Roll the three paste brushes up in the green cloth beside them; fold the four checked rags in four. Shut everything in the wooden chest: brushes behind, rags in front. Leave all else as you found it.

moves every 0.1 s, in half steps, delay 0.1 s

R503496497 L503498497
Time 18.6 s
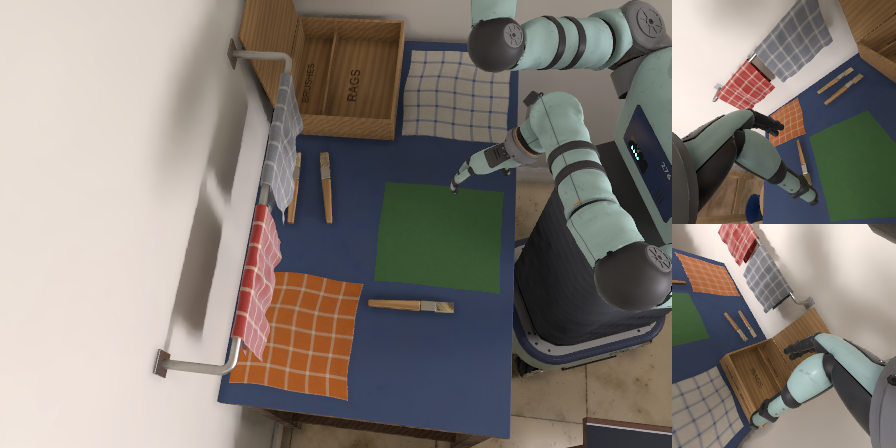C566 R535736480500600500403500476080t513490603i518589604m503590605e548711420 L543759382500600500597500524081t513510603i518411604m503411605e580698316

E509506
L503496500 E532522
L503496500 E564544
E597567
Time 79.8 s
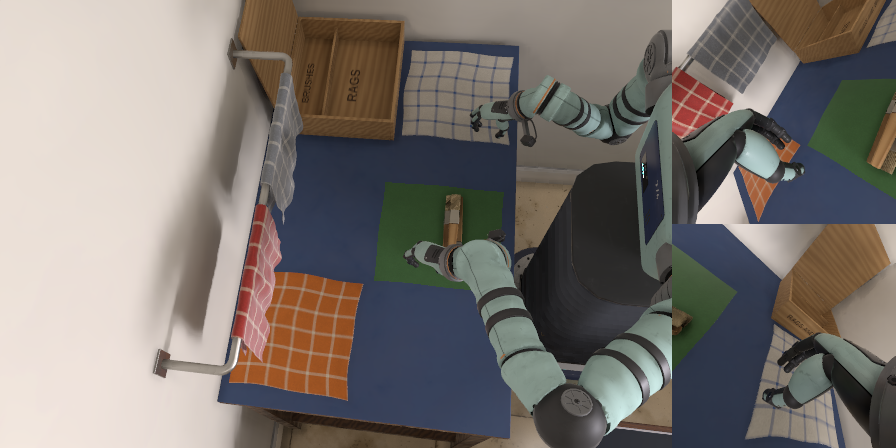C566 R559816441499600500412499548036t512515605i518564606m503563605e632822445 L520791353501600501588499453032t513483605i518439605m503438606e559721274

L517504510512488482500e497500506
L524506513515480476500e495500509
L529506518518474469500e495500507
L533506522521468461500e493504509
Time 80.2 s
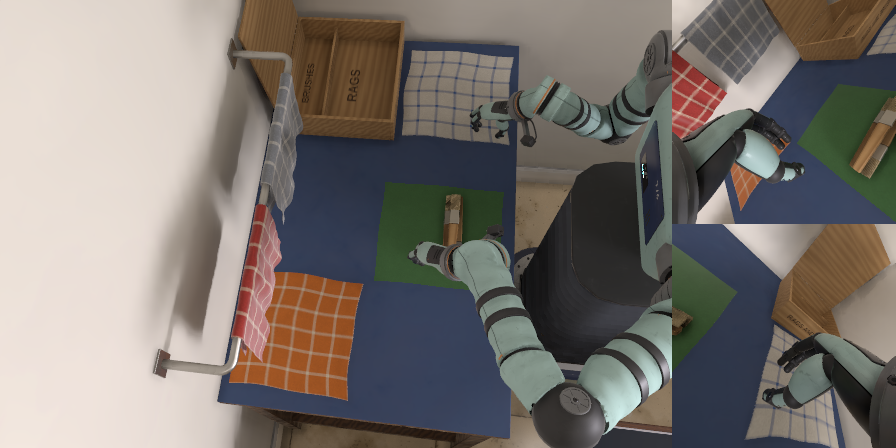C566 R559816441499600500412499548036t512515605i518564606m503563605e632822445 L524793355515598511592490463032t513483605i518439605m503438606e559721275

L538504527524462453500e493502509
L538500531526454448500e493506507
L541494537527448442500e493502509
L540488541528442434500e492502513
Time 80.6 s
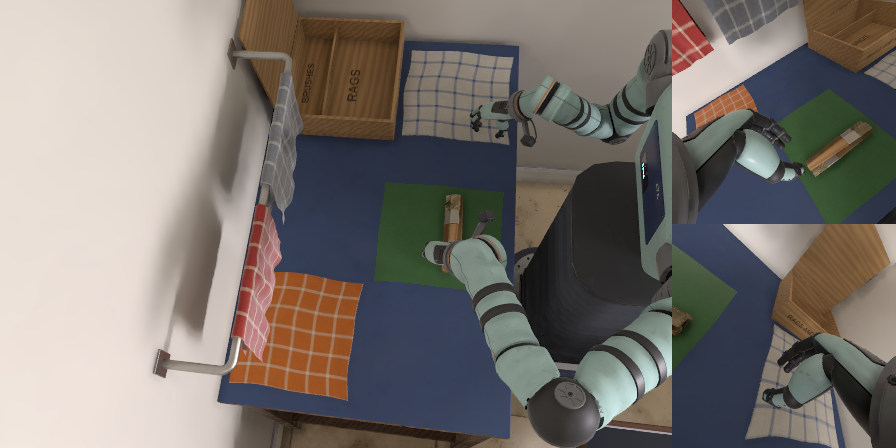C566 R559816441499600500412499548036t512515605i518564606m503563605e632822445 L533794363541583538591460489032t513483605i518439605m503438606e557722277

L536482546527434428500e491504511
L530476548526428422500e492506515
L525470551523424414500e492506513
L513466553520420409500e488508514
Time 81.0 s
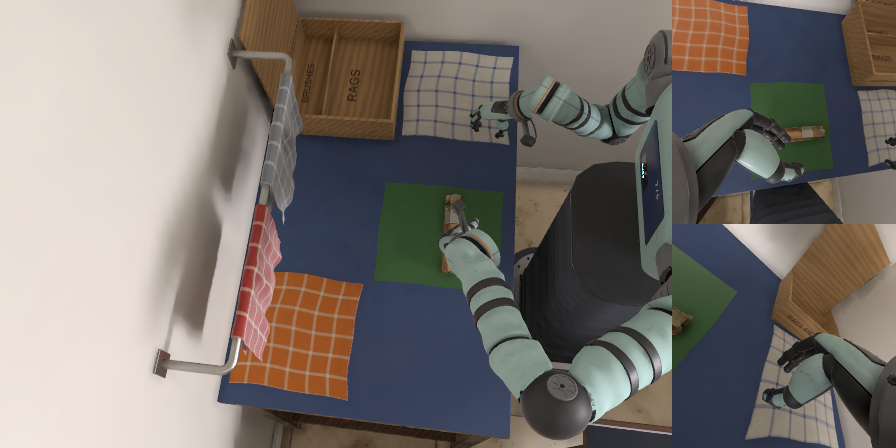C566 R559816441499600500412499548036t512515605i518564606m503563605e632822445 L540788374547543577553416515032t513483605i518439605m503439606e555722280

L503462554520414403500e488506514
L493462555519410397500e488516514
L484462561520408391500e486522514
L472466564526402386500e484534514
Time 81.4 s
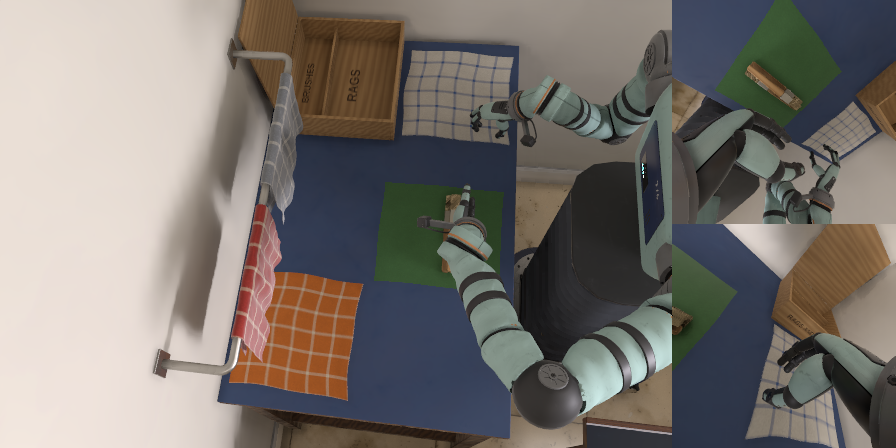C566 R559816441499600500412499548036t512515605i518564606m503563605e632822445 L538780388503508600469405508032t513483605i518439605m503439606e552724283

L464474563531396381500
L462488549536396385500
L463500529535402395500
L467510506534406403500e494586501
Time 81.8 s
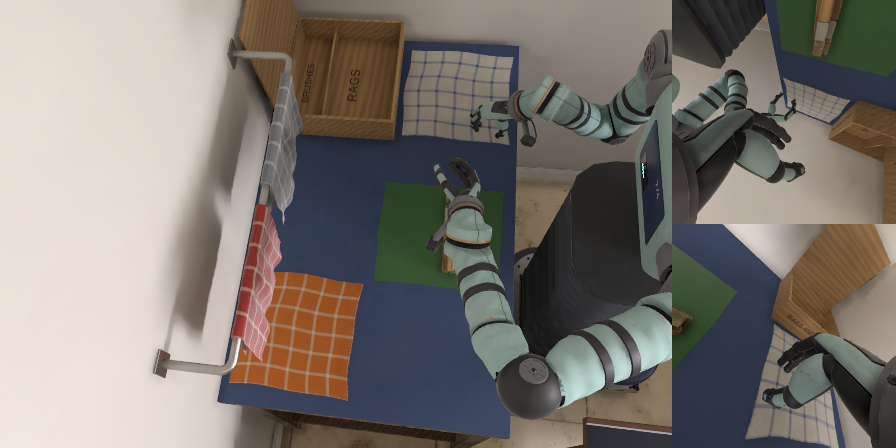C566 R559816441499600500412499548036t512515605i518564606m503563605e632822445 L527776399437514576425466444032t513483605i518439605m503439606e549737286

L474522489531412409500e500588498
L483530474529416412500e506590497
L491536461527416416500e512588496
L500542452526418420500e516584498
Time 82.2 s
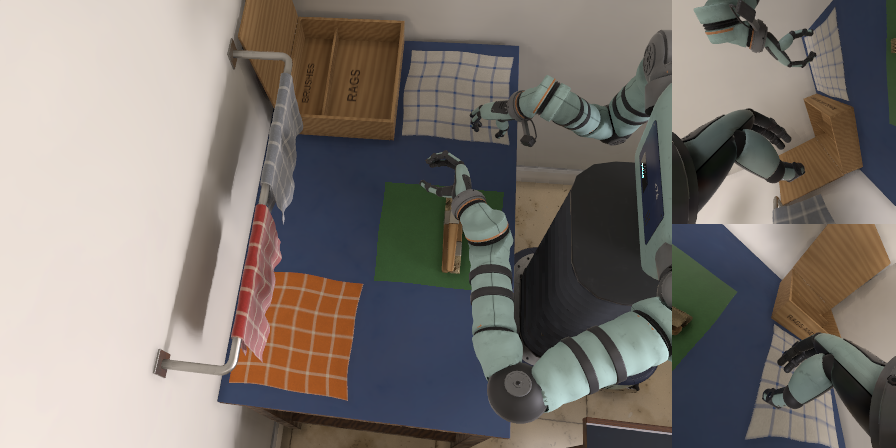C566 R559816441499600500412499548036t512515605i518564606m503563605e632822445 L521783395424555534476524406032t513483605i518439605m503439606e550755286

L507544447523422426500e520578497
L517544441518428433500e524574497
L522540439515432442500e526568497
L524536438511436448500e528564498
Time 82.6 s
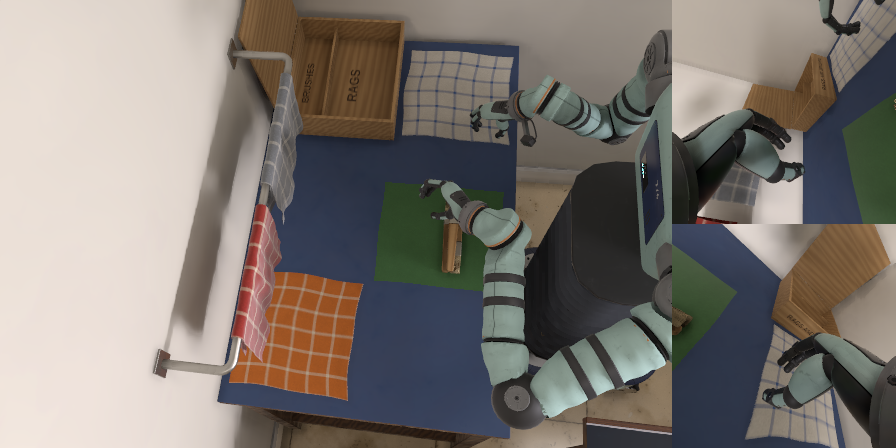C566 R559816441499600500412499548036t512515605i518564606m503563605e632822445 L524795382453588509546533417032t513483605i518439605m503439606e555771284

L527532440509440457500e528558498
L527526444505446463500e528552500
L525520446502452469500e526546501
L524516451501458476500e526540499
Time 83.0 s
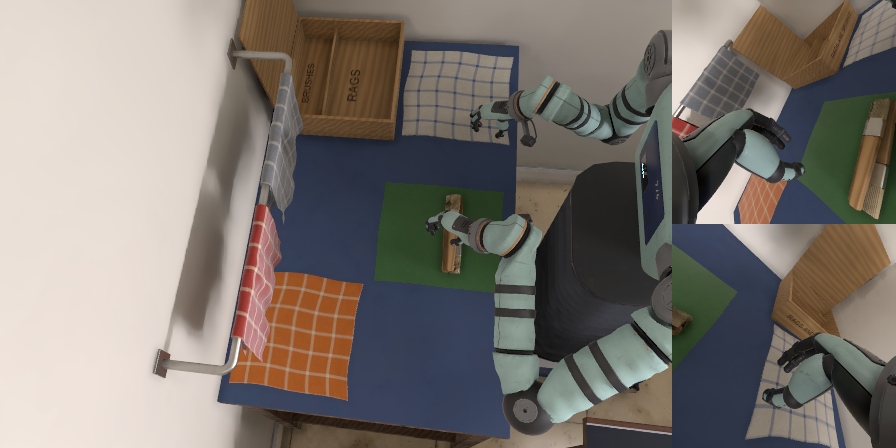C566 R559816441499600500412499548036t512515605i518564606m503563605e632822445 L531803369483598502584516448032t513483605i518439605m503439606e561783283

L521512457500464482500e524534499
L515508462500470486500e520528501
L512506468499476490500e518524500
L511504476497482492500e514518500
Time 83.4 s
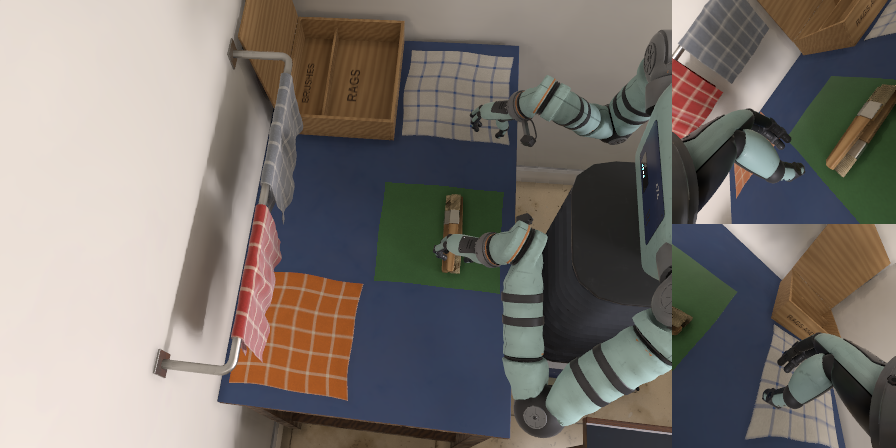C566 R559816441499600500412499548036t512515605i518564606m503563605e632822445 L536806360497600501596503471032t513483605i518439605m503439606e566789283

L508500483499488494500e510512501
L505498489500494498500e506508499
hold
hold
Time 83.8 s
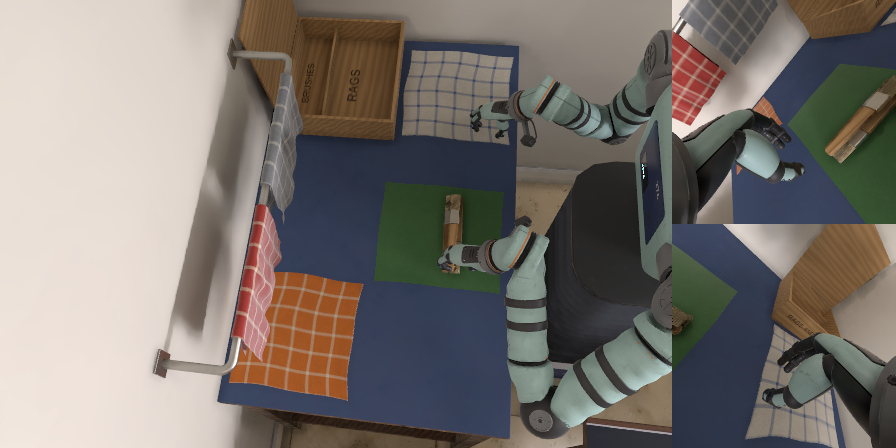C566 R559816441499600500412499548036t512515605i518564606m503563605e632822445 L537806356500600501598500479032t513483605i518439605m503439606e568791283

L502498500
hold
Rt500501500i500499500 Lt500501500i500499500m500499500
R503500492500498500500 L506502501500498500500
R504506481500494500500 L512510502
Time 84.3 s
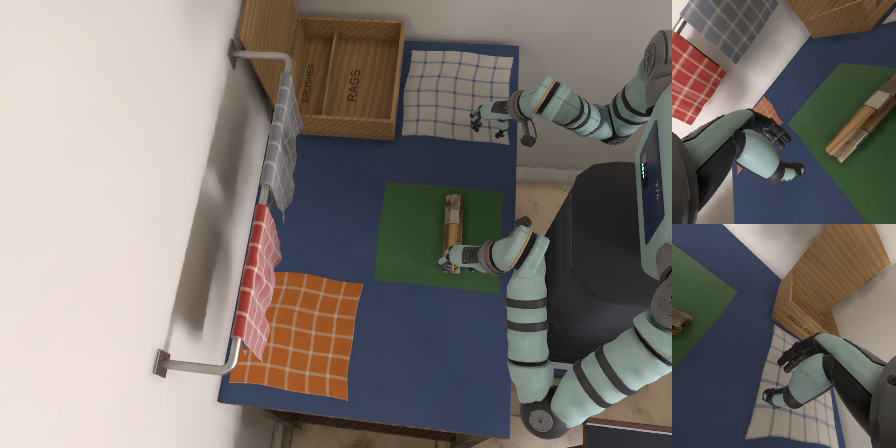C566 R559816440499600500411499546035t512515605i517563606m503563605e632822445 L537807357500600500598500480033t513483605i518438605m503438606e568791283

R505514463500488500500i500499500 L523522503500498500500
R507518447500484500500 L533532506500496500500
R508524436498480500500e508496517 L539540507500494500500
R507526432498478500500e505496520 L541544507500494500500
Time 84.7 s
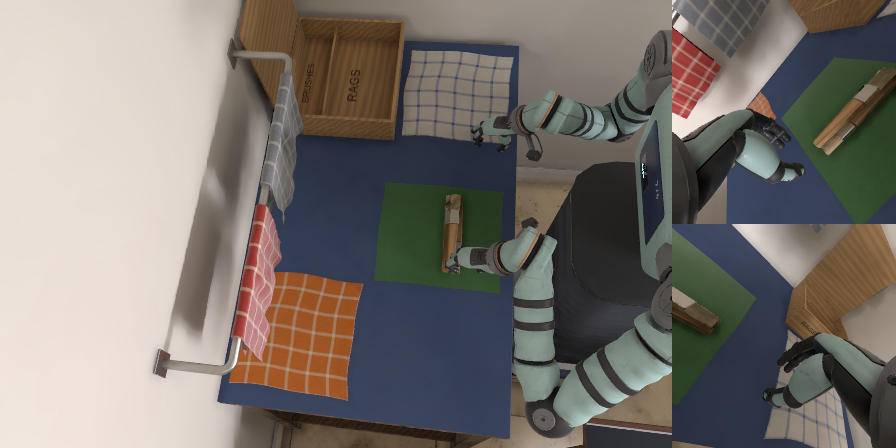C566 R560820430499600501407499537034t513515605i517563606m503563605e635822448 L543814358500600500598500482034t513484605i518438605m503438606e572797284

R507528431498478498500e500496514 L541546507500496500500
R507528431498478498500e493496511 L541544507500496500500
R507526432498478500500 L541542507500496500500
R508522436498480500500 L539540507500496500500
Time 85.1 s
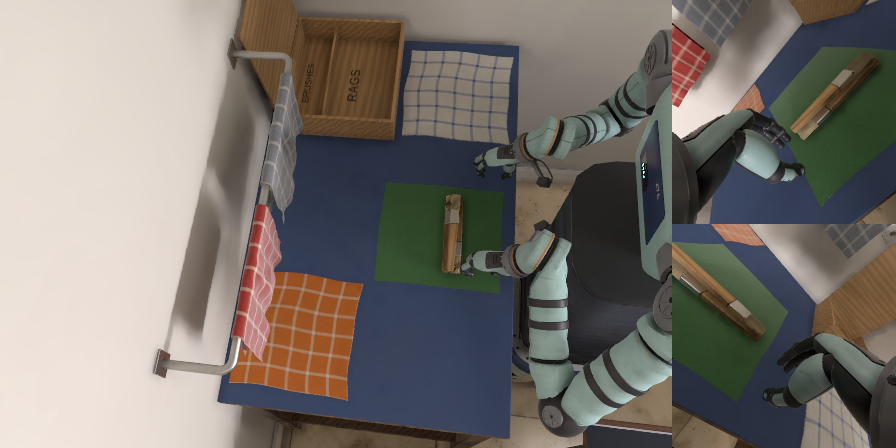C566 R561827414500600501402500521034t513516605i517563606m503563605e634821450 L552825359500600500599500486034t513484605i518438605m503438606e580803284

R506516451498484500500 L529530506500496500500
R504512469498490500500 L519518504
R502506486 L512510500
R501500496500498500500
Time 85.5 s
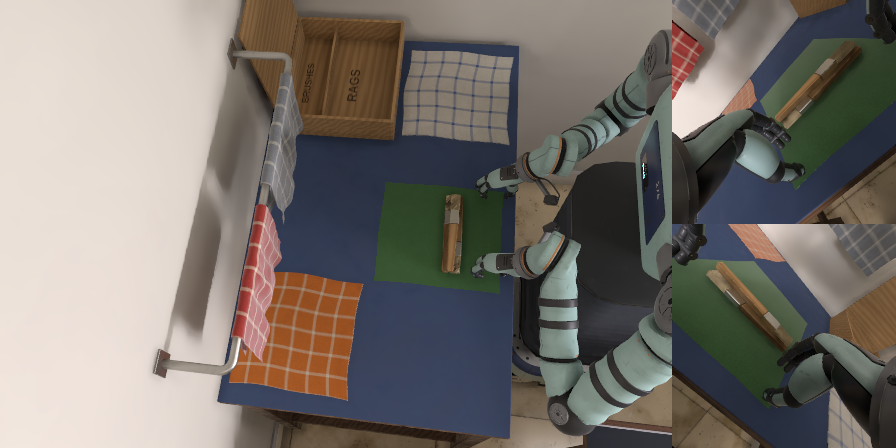C566 R562830407500600500401500513034t513516605i517563606m503563605e633821450 L557830360500600500599500488034t513484605i518438605m503438606e583806285

hold
hold
R502496500e484496518
Re456484552
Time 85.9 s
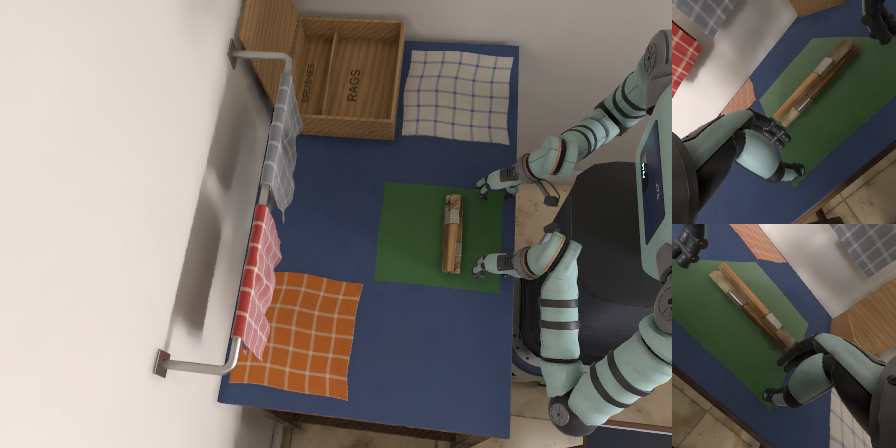C566 R562830406500600500401500512034t513516605i517563606m503563605e631821451 L557830360500600500599500487034t513484605i518438605m503438606e583806285

Re433470573
R500498500e421458579
R502498500e417448573
Re414438566
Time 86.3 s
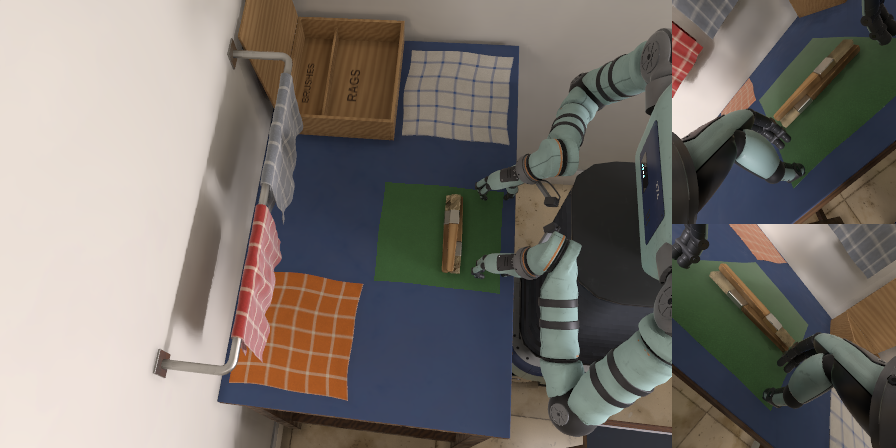C566 R562830406499600501401499512034t513516605i517563606m503563605e615812467 L557830360500600500599500487034t513484605i518438605m503438606e583806285

Re414432555
R502498502e440448534
Re474476515
R502496500
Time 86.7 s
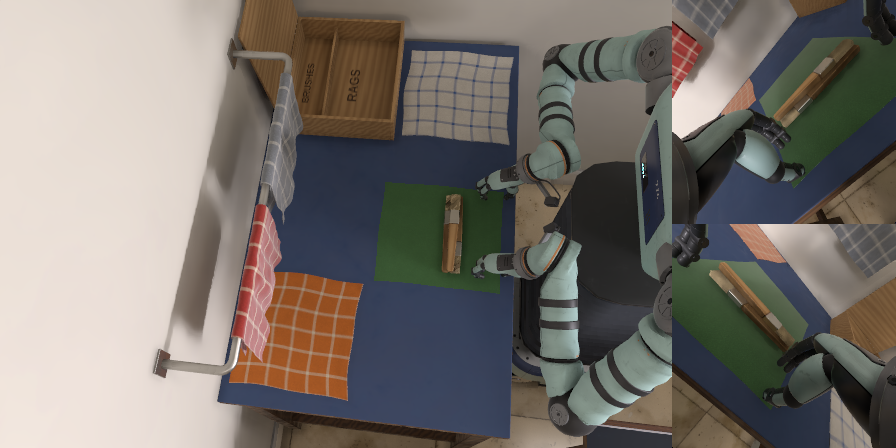C566 R562830407499600500401499513034t513516605i517563606m503563605e603802475 L557830360500600500599500487034t513484605i518438605m503438606e584806285

R502496498500498498500
hold
hold
R502500500 L500500500
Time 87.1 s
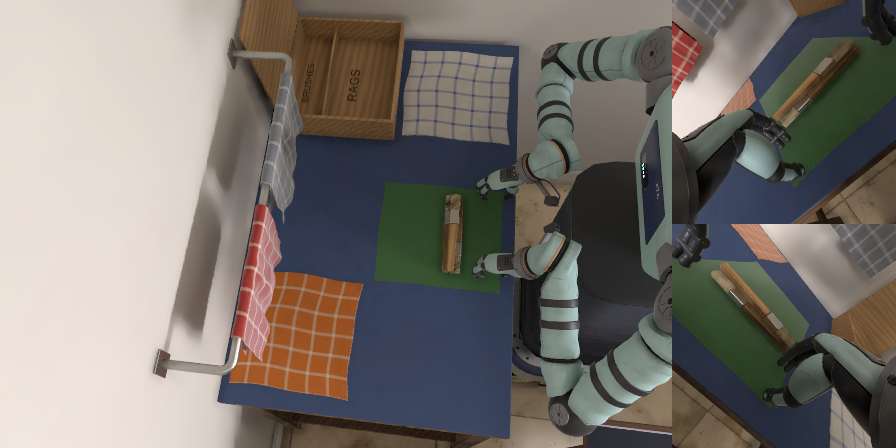C566 R562830406500600500401500512034t513516605i517563606m503563605e602802475 L557830360500600500599500487034t513484605i518438605m503438606e584806285

R502504500 L502504500
R504506498 L504506499
R504510498 L504510499
R504512498 L504512499
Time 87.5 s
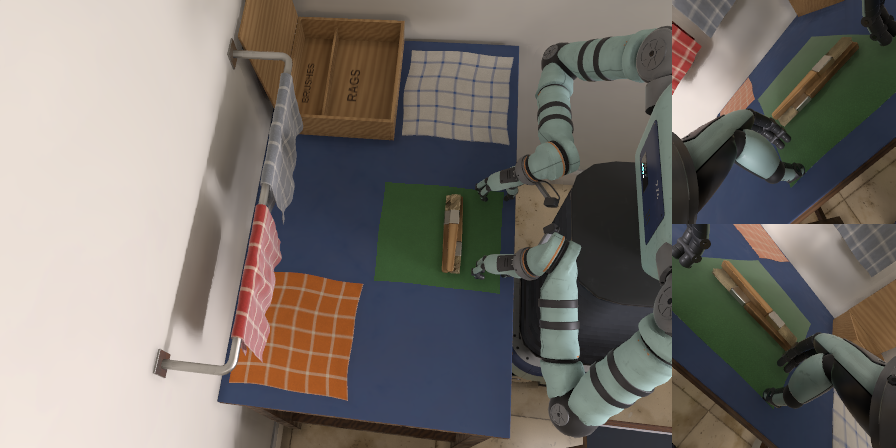C566 R562832406500600500401500512034t513516605i517563606m503563605e603802475 L557832360500600500599500487034t513484605i518438605m503438606e584805284

R504512498 L504512499e496496497
R504512498 L504512499e496494497
R502510498 L502510500e498496498
R502506498 L502508500e500498498
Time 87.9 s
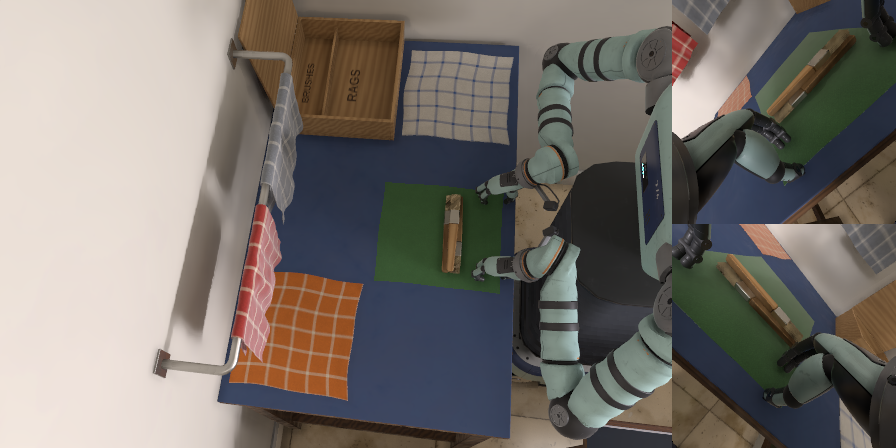C566 R563836406500600500401500512034t513516605i517563606m503563605e603802475 L557836360500600500599500487034t513484605i518438605m503438606e583805283

R502504498
R502500500
Rm501500500 L502498500
hold
Rm501499500
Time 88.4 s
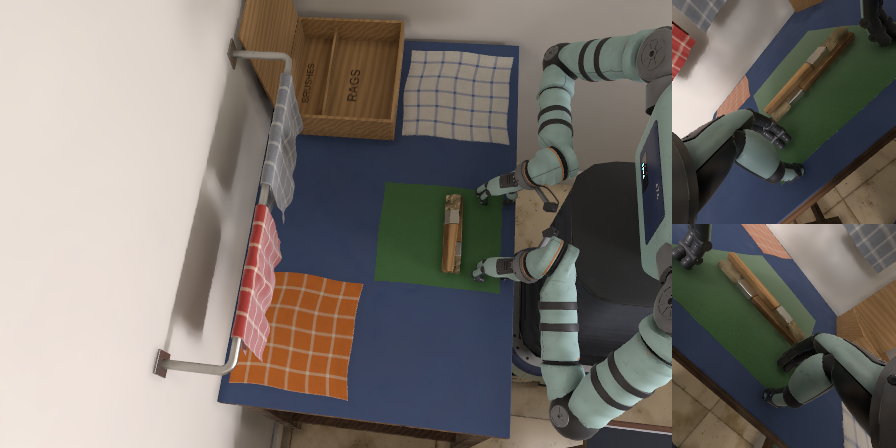C566 R563836406500600500401500512034t513516605i517563606m504563605e603802475 L557836360500600500599500487034t513484605i518438605m503438606e584805283

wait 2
R502502500 L502500500
R502504500 L502504500m501500499
Rm499500500
R502504500i501500500
hold
